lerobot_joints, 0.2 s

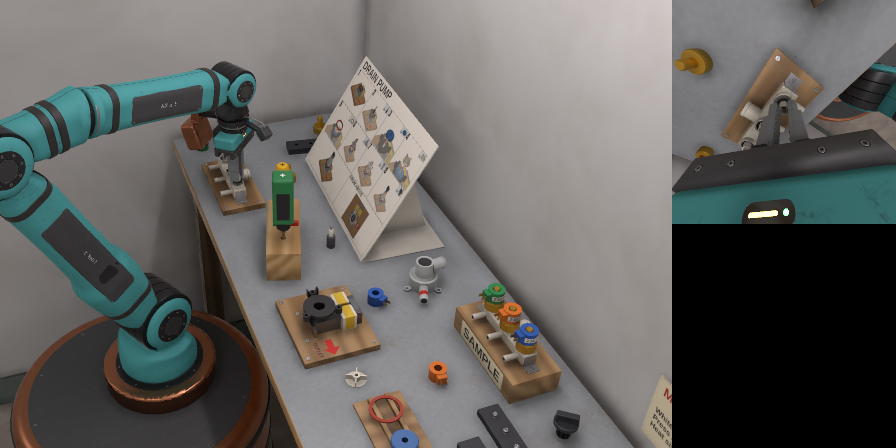R joints -1 -31 134 0 78 -112, 335 4 75, 0 0 -100, -92 -40 0, 13. Camera -685 -1194 1112, 60 53 -60, 67 -74 2
{"j1.pos": -1.0, "j2.pos": -31.3, "j3.pos": 133.7, "j4.pos": -0.1, "j5.pos": 77.8, "j6.pos": -112.4, "grip.pos": 12}

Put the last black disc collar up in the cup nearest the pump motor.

{"j1.pos": -1.0, "j2.pos": -31.2, "j3.pos": 134.6, "j4.pos": -0.1, "j5.pos": 76.7, "j6.pos": -112.4, "grip.pos": 0}
